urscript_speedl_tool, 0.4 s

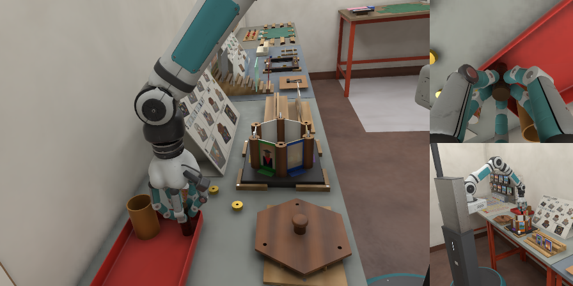R -122 431 502, 0 100 1, -97 0 23, 23, tips 0 -19 146, 18 -5 146, 11 16 147, -11 16 147, -19 -6 147. Base. Camera 502, -6 48 88, 99 12 0

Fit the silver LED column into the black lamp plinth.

speedl(in_tool([0.000, 0.000, 0.000, 0.00, 0.00, 0.00]), a=5)
rq_move(190)
set_thumb([0.000, -0.018, 0.002])
set_index([0.017, -0.008, 0.003])
set_middle([0.012, 0.016, 0.000])
set_ring([-0.009, 0.014, 0.002])
set_little([-0.015, -0.006, 0.002])
set_base([0.000, 0.000, 0.000])
